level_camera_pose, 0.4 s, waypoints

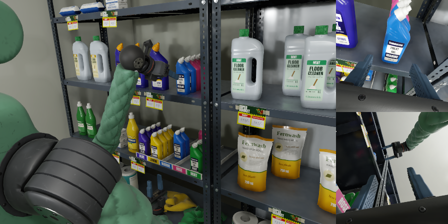R -96 643 1086, 0 -100 0, -63 0 -77, 55. L -8 183 1094, 57 45 69, 77 0 -64, 68. Base. Camera 642, -2 29 96, 100 6 0
R476661522500400500437500423055 L498546524557545569577500436068 B500500500

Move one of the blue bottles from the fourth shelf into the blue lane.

L498542523557544569577500436068
